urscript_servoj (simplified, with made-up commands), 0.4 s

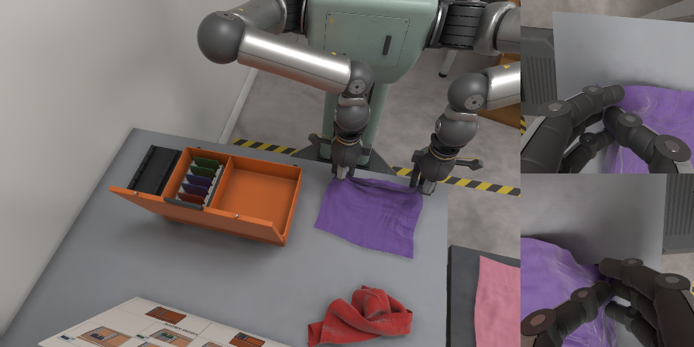R joints 114 10 -103 115 -71 18 16, 399 16 77, -1 2 -100, -100 0 1, 0, tips 0 -6 143, 23 3 144, 0 11 147, -23 3 144. L joints 124 49 -118 134 -74 16 -8, 394 222 78, -1 0 -100, 100 0 -1, 0, tips 0 7 145, 23 5 144, 0 -10 148, -23 3 145. Torso joints 592. Base. Camera 959 26 896, -51 -23 -83, -29 95 -9
right: servoj([1.9870, 0.1800, -1.8040, 2.0131, -1.2344, 0.3064, 0.2726])
right: rq_move(255)
right: set_thumb([0.000, -0.006, 0.143])
right: set_index([0.023, 0.003, 0.144])
right: set_middle([0.000, 0.011, 0.147])
right: set_ring([-0.023, 0.003, 0.144])
left: servoj([2.1631, 0.8509, -2.0525, 2.3366, -1.2942, 0.2710, -0.1394])
left: rq_move(255)
left: set_thumb([0.000, 0.007, 0.145])
left: set_index([0.023, 0.005, 0.144])
left: set_middle([0.000, -0.010, 0.148])
left: set_ring([-0.023, 0.003, 0.145])
set_torso([0.592])
set_base([0.000, 0.000, 0.0000])

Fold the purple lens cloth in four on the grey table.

right: servoj([2.0288, 0.1781, -1.7973, 2.0117, -1.2359, 0.3422, 0.2754])
right: set_thumb([0.000, 0.001, 0.139])
right: set_index([0.023, 0.002, 0.144])
right: set_middle([0.000, 0.002, 0.144])
right: set_ring([-0.023, 0.002, 0.144])
left: servoj([2.2457, 0.8243, -2.1049, 2.3249, -1.2641, 0.3201, -0.1437])
left: set_thumb([0.000, -0.007, 0.139])
left: set_middle([0.000, 0.003, 0.144])
left: set_ring([-0.023, 0.004, 0.144])
set_base([0.000, 0.000, 0.0003])
